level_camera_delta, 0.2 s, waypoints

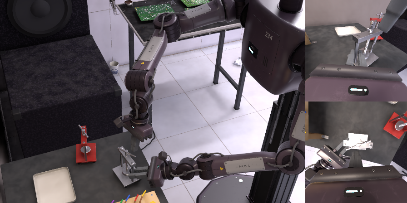R -49 1119 1054, -12 99 -12, -66 0 75, 0. L -55 1209 1005, -94 31 14, 14 0 99, 12. Camera 1269, 1 65 76, 100 -2 0

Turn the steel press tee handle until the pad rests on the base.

R501506500500500500500 L500500500500500500489
